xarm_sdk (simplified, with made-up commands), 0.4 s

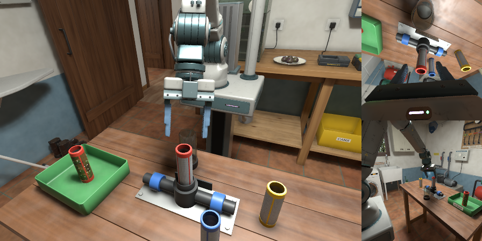R 602 121 188, 42 10 -90, -45 89 -11, 75. Base. Camera 945 294 457, -75 -40 -53, -45 89 -5
arm.set_servo_cartesian([601.6, 121.5, 188.5, -172.8, 24.7, -150.0])
arm.set_gripper_position(576)
base.move(0.0, 0.0, 0.0)

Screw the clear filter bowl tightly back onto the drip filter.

arm.set_servo_cartesian([575.3, 110.6, 182.3, -167.4, 12.5, -120.3])
base.move(0.1, 0.0, 0.0)
